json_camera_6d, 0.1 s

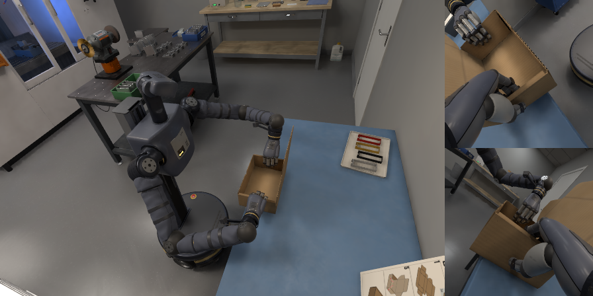R 148 246 1062, 28 22 93, 19 -97 17, 20, tips 15 30 125, 21 64 124, 4 65 124, -13 66 121, -28 70 110. L 243 69 1236, 18 62 76, 39 -76 53, 4, tips 15 -45 123, 21 -64 124, 4 -64 123, -13 -63 121, -27 -66 109. Base. Camera 1783, -12 -73 -67
{"right": {"position": [0.148, 0.246, 1.062], "rotation": [-0.941, -0.130, 0.312, 0.190, -0.967, 0.171], "gripper": 0.020, "thumb": [0.015, 0.030, 0.125], "index": [0.021, 0.064, 0.124], "middle": [0.004, 0.065, 0.124], "ring": [-0.013, 0.066, 0.121], "little": [-0.028, 0.070, 0.110]}, "left": {"position": [0.243, 0.069, 1.236], "rotation": [-0.904, -0.197, 0.380, 0.387, -0.757, 0.527], "gripper": 0.004, "thumb": [0.015, -0.045, 0.123], "index": [0.021, -0.064, 0.124], "middle": [0.004, -0.064, 0.123], "ring": [-0.013, -0.063, 0.121], "little": [-0.027, -0.066, 0.109]}, "base": [0.000, 0.000, 0.000]}

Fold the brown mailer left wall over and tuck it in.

{"right": {"position": [0.149, 0.246, 1.061], "rotation": [-0.941, -0.127, 0.314, 0.186, -0.969, 0.164], "gripper": 0.007, "thumb": [0.015, 0.031, 0.125], "index": [0.021, 0.067, 0.125], "middle": [0.004, 0.063, 0.125], "ring": [-0.013, 0.063, 0.122], "little": [-0.028, 0.069, 0.109]}, "left": {"position": [0.243, 0.070, 1.239], "rotation": [-0.904, -0.199, 0.378, 0.385, -0.761, 0.522], "gripper": 0.000, "thumb": [0.020, -0.075, 0.105], "index": [0.020, -0.048, 0.119], "middle": [0.004, -0.061, 0.122], "ring": [-0.013, -0.059, 0.120], "little": [-0.027, -0.066, 0.109]}, "base": [0.000, 0.000, 0.000]}
